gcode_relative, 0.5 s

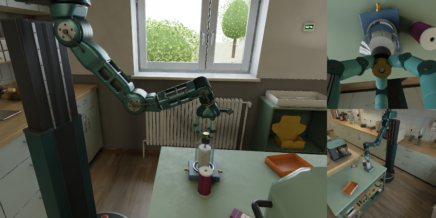R 557 211 217, -1 0 -100, -36 -93 0, 23, tips 0 -19 152, 18 10 152, -17 10 152. Base. Camera 680 -601 640, -35 87 -35, 93 38 0

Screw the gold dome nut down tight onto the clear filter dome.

G91 G1 X0.1 Y0.6 Z0.9 A0.1 B0.0 C-26.5 S8.1
M100 (thumb) 0.0 4.2 -2.2
M100 (index) -5.2 -3.1 -4.2
M100 (middle) 5.2 -3.1 -4.1
